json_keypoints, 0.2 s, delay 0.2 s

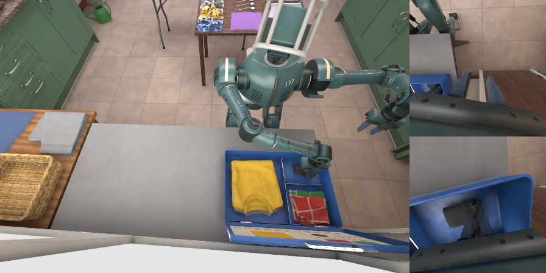R 417 212 810, 0 16 -99, -2 99 16, 11. L 277 418 973, 1 -2 -100, 25 97 -1, 41. Base. Camera 723 -242 1725, -46 -7 -89, -7 100 -5
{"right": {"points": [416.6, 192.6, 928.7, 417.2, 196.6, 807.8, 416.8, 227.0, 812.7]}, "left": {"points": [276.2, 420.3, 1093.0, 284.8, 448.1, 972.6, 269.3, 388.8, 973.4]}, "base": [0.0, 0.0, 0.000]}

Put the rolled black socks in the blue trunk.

{"right": {"points": [417.4, 172.6, 925.3, 418.0, 200.8, 808.0, 417.9, 225.2, 816.7]}, "base": [0.0, 0.1, 0.000]}
